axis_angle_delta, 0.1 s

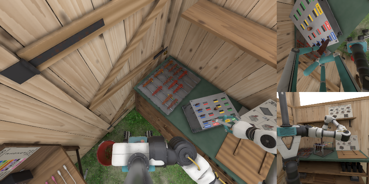R 181 -488 303, 45 9 -89, -61 76 -23, 44, tips 0 -22 200, -38 -22 122, -17 10 200. Base. Camera 46 -12 1034, 42 0 -91, -1 -100 -1

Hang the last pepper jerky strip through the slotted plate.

position: -0.1 0.1 -0.6; rotation: -0.22 -0.01 -0.98 0.6; gripper: 4.1; thumb: 0.0 0.1 -0.1; index: 0.0 0.0 0.0; middle: 0.2 -0.3 -0.1
base: 0.0 0.0 0.0
